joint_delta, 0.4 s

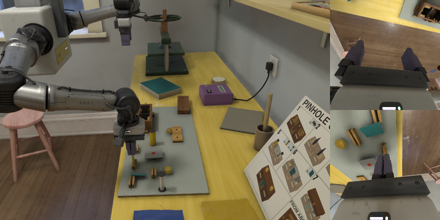R joints 55 82 -70 97 84 -76 107, 425 -552 83, 1 0 -100, -100 4 -1, 2. L joints 99 17 -79 111 103 -99 97, 395 -9 322, 0 0 -100, 0 -100 0, 94. Torso joints 293. Base. Camera 507 -1302 607, 4 89 -46, 100 -6 -3

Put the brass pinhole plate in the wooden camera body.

R548497547577514398572498 L500501500500500500500500 B500500500
